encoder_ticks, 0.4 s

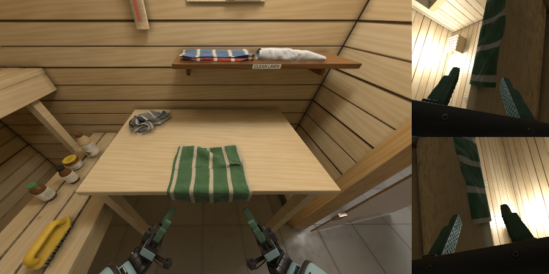R joints 32 33 -54 76 -157 -77 -121, 388 -157 716, 55 54 63, -76 2 64, 62. L joints 27 25 -43 75 11 74 65, 390 130 717, 54 -55 64, 77 0 -64, 64. Torso joints 355. Base. Head 0 42. Camera 215 0 1263, 74 0 -67, 0 -100 0
2412,2420,1437,2913,262,1170,669,62,2359,2335,1563,2905,2175,2890,2791,64,355,0,0,2048,2047,2525

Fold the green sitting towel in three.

2493,2430,1355,2906,339,1175,636,62,2404,2316,1563,2878,2179,2868,2809,64,354,0,0,2048,2046,2525
